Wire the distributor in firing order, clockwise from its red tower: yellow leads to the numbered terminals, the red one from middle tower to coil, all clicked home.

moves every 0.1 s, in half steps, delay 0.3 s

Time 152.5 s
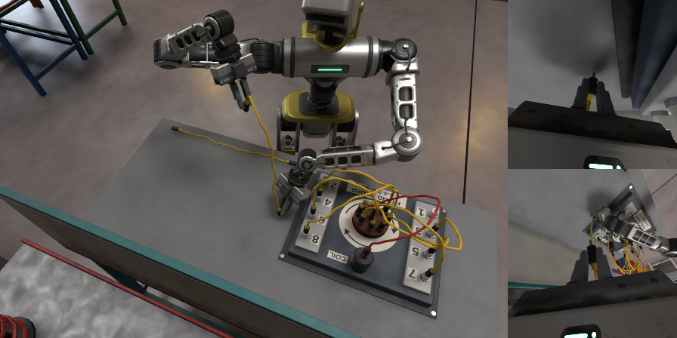C553 R486660420524590463584499554015e423649476 L508750388461584464560494420015e601690407

R603550480506486504500e546456419 L503394490509522489500
R599548487500488500500e544468430 L504382488509528484500
R591546494497490497500e543476439 L506376487509532482500
R585548501496492495500e542484443 L511376488508532480500
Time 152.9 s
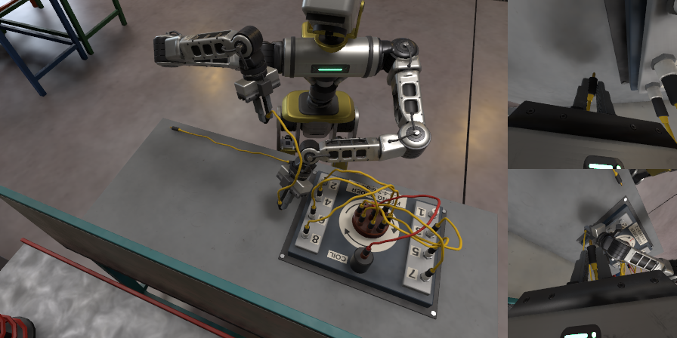C553 R505669415518595476579500561015e432637458 L509732386462588471552494415015e602678404

R584550503496494495500e546484444 L517378488508532480500
R582554506496496495500e555484443 L525380487506534481500
R583560508497496497500e564488438 L535380486504534482500
R585566509497496497500e577492434 L549384483504532486500
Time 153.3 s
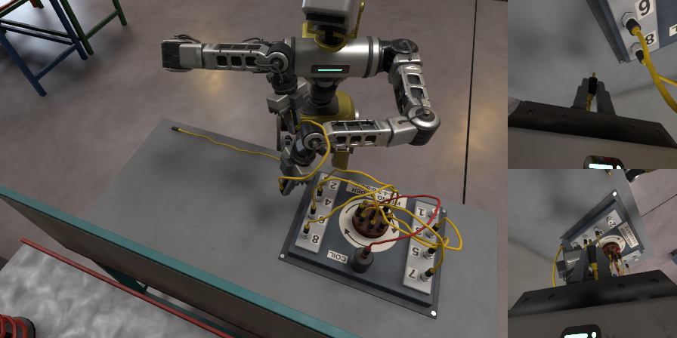C553 R526682415522594475575500566015e442632444 L512701383471595487525494403015e599661403

R587570513e587496432 L566392482502530489500
R587572515e596504436 L584408480501524496500
R585572513e600512441 L599424481500520500500
R580568511497500497500e597520450 L612442481502514506500
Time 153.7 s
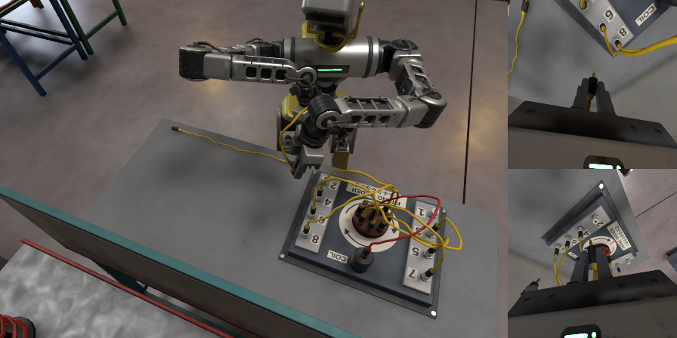C553 R543695417523594474574500568015e459630430 L522679380478597495503495400015e600647405

R575564508497502497500e594526460 L616456482501508510500
R568560507499504498500e588530468 L621472484502504512500
R563554504499504498500e581530477 L625484487503502514500
R557548500497504497500 L626496491503500516500
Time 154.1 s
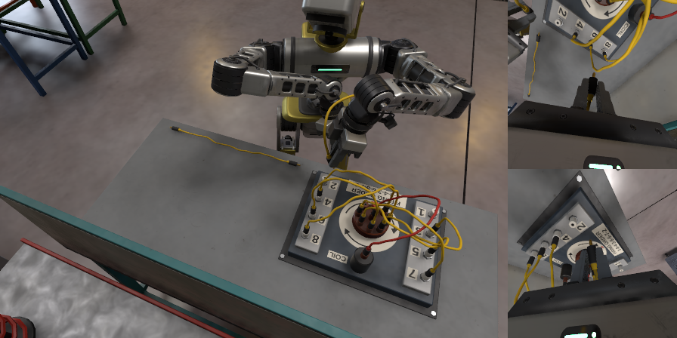C553 R562712420524593473574501567015e481634418 L549664375472596498492495400015e618644406

R554544497497506497500 L625506496504496518500
R549538494497506497500 L623514501502494518500
R543530490497506497500 L621524503502494518500
R538522483497508497500 L618534511502492518500
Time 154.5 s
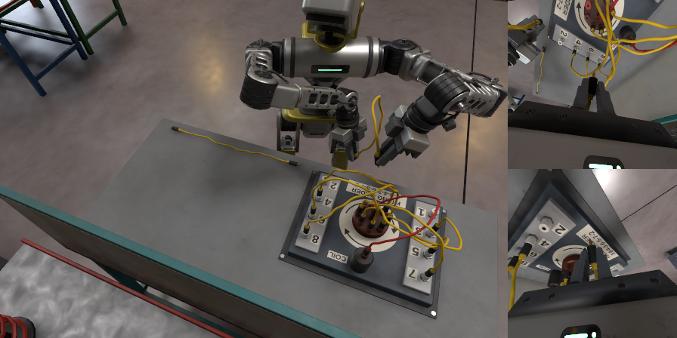C553 R574722420524592471577500564015e498641414 L574663374461592499493496400015e642652413

R534514476494510496500 L614544518502490518500
R528506469492512494500 L610554526501488516500
R523496461492514494500e518500502 L604562532501486515500e575526608
R515486451491516492500e510492503 L594572536501482515500e566512615
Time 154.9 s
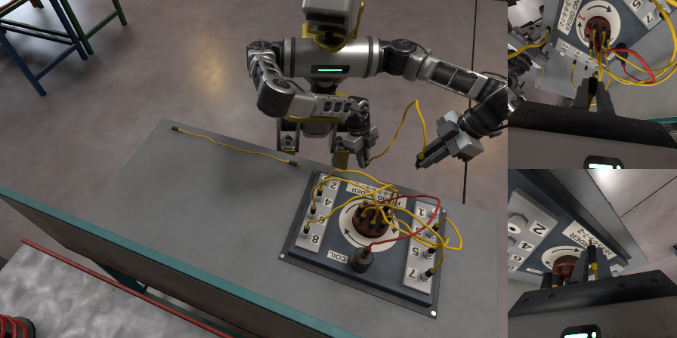C553 R583727415525590465581500559015e507646414 L603672377447585497501497400015e663662428

R510474442489518493500 L587580534502480512500
R503462429485520492500 L577592527503476508500
R498452418482522491500 L564598514503470501500
R490452415482522491500 L538596487503466495500
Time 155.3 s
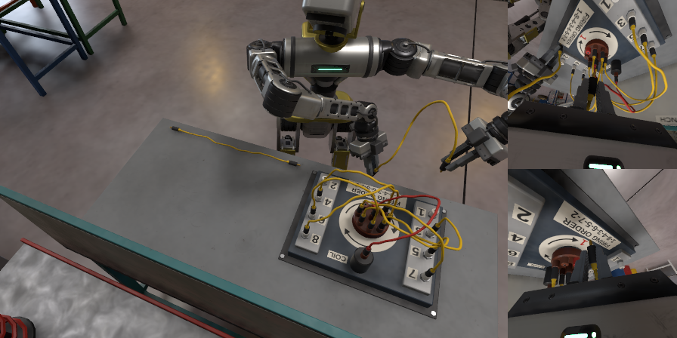C553 R586723403524586455588500548015e509646414 L624689384439579489516498401015e677666453

R488460420483522493500e495486504 L513590464504466488500
R490488440488516496500e505496503 L499588458506472487500
R496514463493510498500 L493580467506480492500
R499524484496504499500 L495560480503490495500
